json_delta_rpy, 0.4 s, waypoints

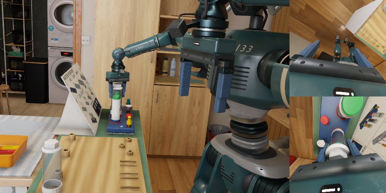R 210 -667 142, 0 0 -100, 100 10 0, 56. L 362 207 375, 0 0 -100, 0 -100 0, 110. Base. Camera 713 658 515, -43 -87 -25, -90 43 7

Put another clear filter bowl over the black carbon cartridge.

{"right": {"position": {"x": 0.4, "y": 1.4, "z": -1.2}, "rotation": {"roll": -0.2, "pitch": -0.4, "yaw": -53.9}, "grip": 0.45}, "left": {"position": {"x": -0.3, "y": 0.2, "z": -0.2}}, "base": {"forward": 0.0, "left": 0.1, "turn_left": 0.0}}
